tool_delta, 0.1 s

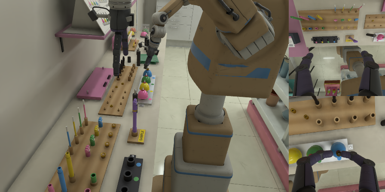R 29 594 1314, -25 97 7, 27 0 96, 17, tips 0 -17 130, 0 16 131. L -60 268 639, 0 100 0, 10 0 99, 126, tips 0 75 146, 0 -74 147. Base. Camera 677, 2 52 85, 100 -3 0

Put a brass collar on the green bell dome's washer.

R526472505501500496508t500496500i500504500 L501500500 B500500500
